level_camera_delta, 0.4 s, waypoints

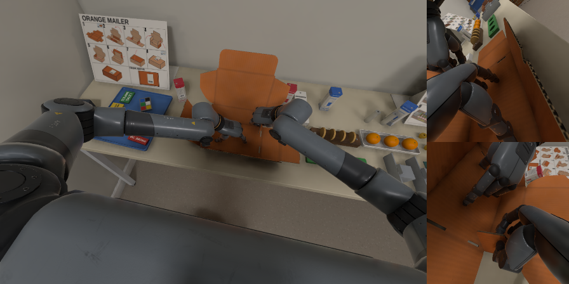R 210 613 442, 30 89 33, -88 12 46, 0, tips 17 41 106, 25 57 109, 6 44 64, -13 42 57. L 81 659 391, 6 99 14, -100 6 -2, 75, tips 16 19 117, 29 -103 124, 6 -44 75, -13 -40 67. Base. Camera 673, 0 87 50, 100 0 0

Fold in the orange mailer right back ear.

R490518485500504500500t503512494i499487491m500500500r500500500 L492517501499500506485t502498502i499512503m500499500r500500500
